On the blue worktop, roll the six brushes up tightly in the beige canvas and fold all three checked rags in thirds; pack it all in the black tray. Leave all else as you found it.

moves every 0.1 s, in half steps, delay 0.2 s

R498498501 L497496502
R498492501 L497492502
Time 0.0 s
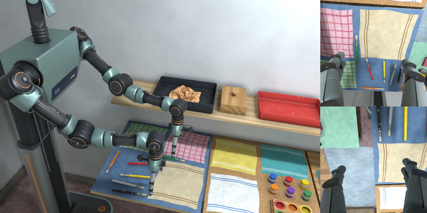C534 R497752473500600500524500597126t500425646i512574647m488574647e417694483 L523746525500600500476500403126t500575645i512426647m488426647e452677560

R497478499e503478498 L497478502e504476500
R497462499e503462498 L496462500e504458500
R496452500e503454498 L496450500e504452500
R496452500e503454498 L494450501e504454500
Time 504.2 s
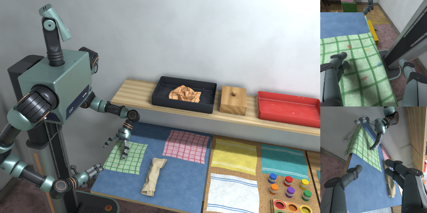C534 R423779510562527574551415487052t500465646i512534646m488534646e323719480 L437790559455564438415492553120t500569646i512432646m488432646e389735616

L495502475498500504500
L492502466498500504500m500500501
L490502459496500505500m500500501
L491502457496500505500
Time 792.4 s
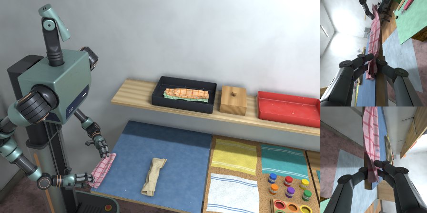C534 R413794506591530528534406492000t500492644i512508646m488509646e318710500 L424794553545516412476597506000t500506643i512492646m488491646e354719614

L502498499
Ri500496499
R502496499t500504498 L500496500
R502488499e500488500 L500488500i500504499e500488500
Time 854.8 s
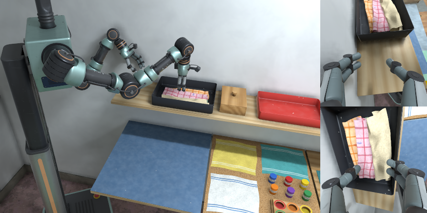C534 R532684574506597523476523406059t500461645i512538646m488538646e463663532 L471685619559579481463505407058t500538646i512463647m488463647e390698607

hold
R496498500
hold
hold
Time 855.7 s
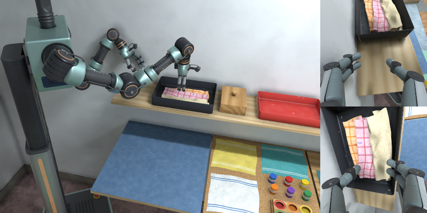C534 R533683573506597524476525406061t500460645i512539646m488539646e465662530 L471685619559579481463505407058t500538646i512463647m488463647e390698607

R522490471508500498500t500496500i500504500m500504500
R519490473508500498500t500496500
R519490473508500498500t500496500i500505500m500505500
R520492470506500499500t500497500
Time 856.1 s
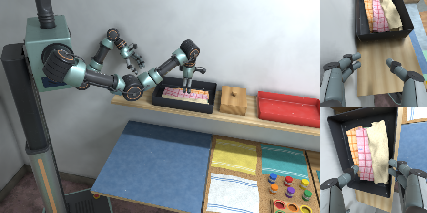C534 R539681567507595531477532408071t500455645i512543646m488543646e468661523 L471685619559579481463505407058t500538646i512463647m488463647e390698607

R519494468506500499500t500496500i500505500m500505500
R516494468506500499500
R515492466506500499500t500495500i500505500m500505500
R512492470505500497500
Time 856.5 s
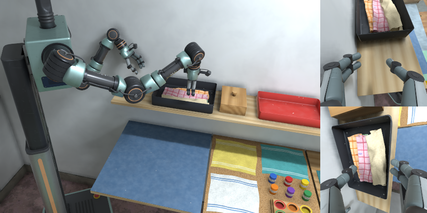C534 R544680561508593536478536410080t500451645i512548646m488548646e471660517 L471685619559579481463505407058t500538646i512463647m488463647e390698607

R507494480
hold
hold
hold
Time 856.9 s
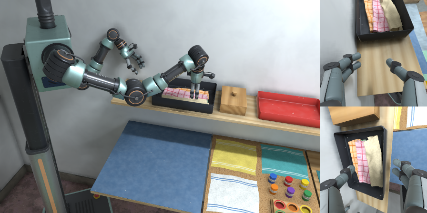C534 R547679555509592538478539411087t500447645i512552646m488552646e472660513 L471685619559579481463505407058t500538646i512463647m488463647e390698607

hold
R493500481503498501500t500498500i500502500m500502500
R490504459504496500500
R486508448504496500500t500496500i500504500m500504500
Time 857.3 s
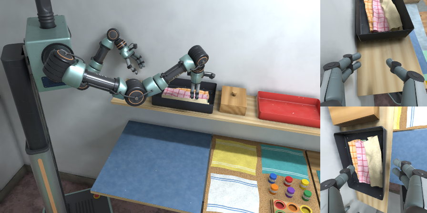C534 R547679556509592538479539411088t500447645i512552646m488552646e472660512 L471685619559579481463505407058t500538646i512463647m488463647e390698607

R486510448503494498500t500497500i500503500m500503500
R488514451502492499500t500495500i500505500m500505500
R486516452502492499500t500497500i500502500m500502500
R486518452500492500500t500495500i500505500m500505500
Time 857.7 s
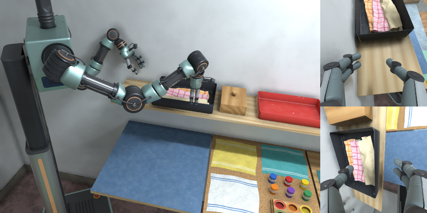C534 R544681545508591541482542411095t500444645i512555647m488555646e471665503 L471685619559579481463505407058t500538646i512463647m488463647e390698607

R486520452500492500500t500498500i500502500m500502500
R485522453500490500500t500495500i500505500m500505500
R480526454498488501500t500498500i500503500m500503500
R477530456497486502500t500495500i500506500m500506500
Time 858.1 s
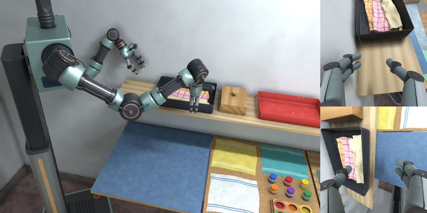C534 R542686535506591542488543410103t500439645i512559647m488559647e468669494 L471685619559579481463505407058t500538646i512463647m488463647e390698607

R472536456494486501500t500498500i500503500m500503500
R469542458493484500500t500495500i500505500m500505500
R465548460491482501500t500497500i500502500m500502500
R461556460488482500500t500495500i500505500m500505500
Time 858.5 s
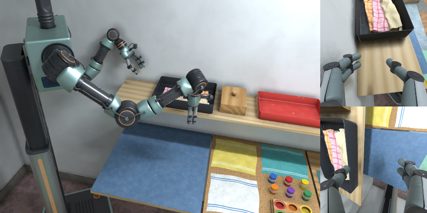C534 R537694525501592539497539408113t500435645i512565647m488565647e464673486 L471685619559579481463505407058t500538646i512463647m488463647e390698607

R459558461487482498500t500498500i500502500m500502500
R456562461487480498500t500496500i500504500m500504500
R455566462487478498500
R451570464485476497500t500495500i500504500m500504500
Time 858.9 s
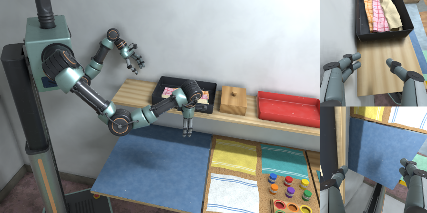C534 R529706516497595532511532406122t500430645i512569647m488569647e457679480 L471685619559579481463505407058t500538646i512463647m488463647e390698607

R452566465485478497500i500503500m500503500
R469540479490486499500
R490512494
hold
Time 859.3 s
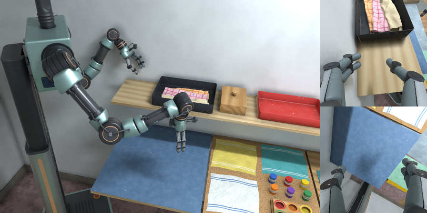C534 R519721507494598521527522406126t500425645i512574646m488574646e448685476 L471685619559579481463505407058t500538646i512463647m488463647e390698607

hold
hold
hold
R496496500
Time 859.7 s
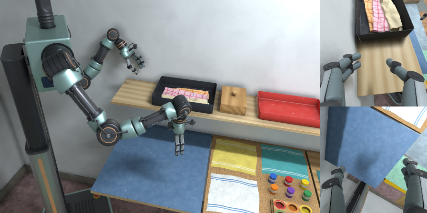C534 R519722507493598520527521406126t500424645i512574646m488574646e449685476 L472685619559579481463505407058t500538646i512463647m488463647e390698607

hold
hold
hold
hold
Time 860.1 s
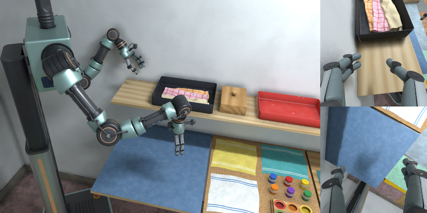C534 R519722507494598520527521406126t500424645i512574646m488574646e448685476 L471685619559579481463505407058t500538646i512463647m488463647e390698607

hold
hold
hold
hold
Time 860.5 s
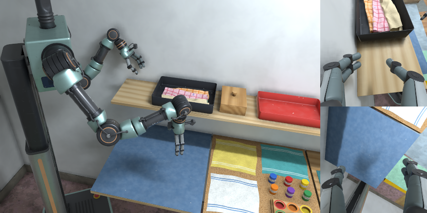C534 R519722507494598520527521406126t500424645i512574646m488574646e448685476 L471685619559579481463505407058t500538646i512463647m488463647e390698607

hold
hold
hold
hold
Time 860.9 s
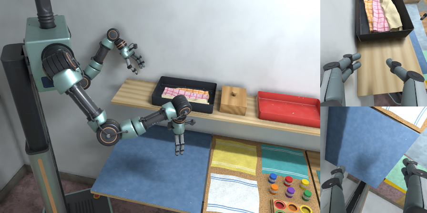C534 R519722507494598520527521406126t500424645i512574646m488574646e448685476 L471685619559579481463505407058t500538646i512463647m488463647e390698607

done
